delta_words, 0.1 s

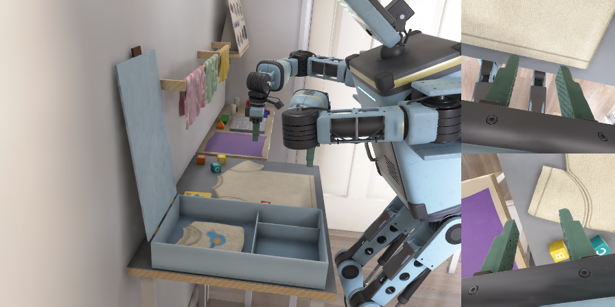R 116 525 1466, 1 100 0, -15 1 -99, 47. L 293 545 1287, 1 100 0, 14 0 99, 43. Base. Camera 648, 1 38 92, 100 -4 0

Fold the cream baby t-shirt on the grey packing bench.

R left 7 down 25 near 2 tipnear 1 close 6 L right 11 down 20 away 35 tipaway 0 close 7 B500500500
